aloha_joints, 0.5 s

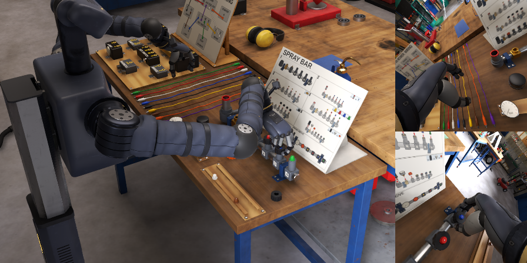R joints 73 17 -81 74 43 -110 121, 618 -148 951, 0 1 -100, 34 -94 0, 26, tips 12 25 125, 23 66 126, 6 66 126, -10 42 56, -22 41 51. L joints 93 76 -91 124 59 -73 63, 496 328 1062, 0 0 -100, -98 -18 0, 60, tips 15 -9 124, 24 -84 125, 6 -85 126, -10 -40 66, -21 -39 60. Torso joints 741. Base. Camera -232 -1348 1985, 35 76 -55, 89 -45 -5
[1.629, 1.328, -1.584, 2.169, 1.036, -1.275, 1.105, 0.63, 0.015, -0.009, 0.124, 0.024, -0.084, 0.125, 0.006, -0.085, 0.126, -0.010, -0.040, 0.066, -0.021, -0.039, 0.060, 1.282, 0.296, -1.408, 1.295, 0.743, -1.927, 2.108, 0.27, 0.012, 0.025, 0.125, 0.023, 0.066, 0.126, 0.006, 0.066, 0.126, -0.010, 0.042, 0.056, -0.022, 0.041, 0.051, 0.741, 0.000, 0.000, 0.000]

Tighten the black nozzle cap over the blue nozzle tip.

[1.629, 1.328, -1.584, 2.168, 1.038, -1.274, 1.104, 0.63, 0.015, -0.009, 0.124, 0.024, -0.084, 0.125, 0.006, -0.085, 0.125, -0.010, -0.040, 0.066, -0.022, -0.039, 0.059, 1.316, 0.528, -1.504, 1.603, 0.708, -1.530, 1.607, 0.38, 0.014, 0.020, 0.125, 0.024, 0.071, 0.125, 0.006, 0.071, 0.126, -0.010, 0.041, 0.056, -0.022, 0.041, 0.052, 0.741, 0.000, 0.000, 0.000]
